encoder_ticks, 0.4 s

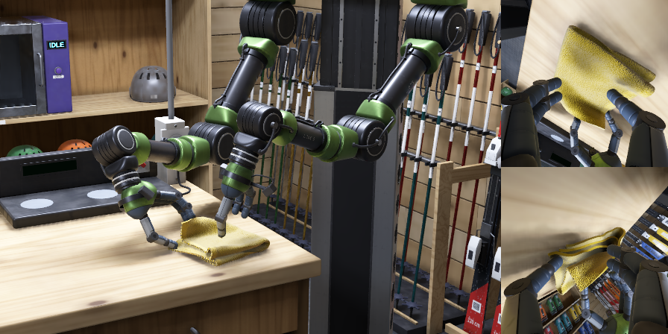R joints 20 35 72 32 -97 -162, 617 -282 938, -33 68 -65, -84 12 54, 65, tips 0 -41 146, 12 41 146, -12 41 146. L joints -31 44 68 4 -83 -153, 618 -159 971, -30 -22 -93, 95 -20 -26, 66, tips 0 43 146, 12 -41 147, -12 -41 147. Torso joints 608. Camera 2268 364 1561, -93 -27 -26, -28 96 0
2281,2444,2863,2409,940,204,65,0,-41,146,12,41,146,-12,41,146,1700,2550,2817,2089,1103,305,66,0,43,146,12,-41,147,-12,-41,147,608

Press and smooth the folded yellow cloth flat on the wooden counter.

2281,2444,2862,2407,937,204,68,0,-44,146,12,41,146,-12,41,146,1749,2634,2628,2122,1192,296,67,0,43,146,12,-41,147,-12,-41,147,608
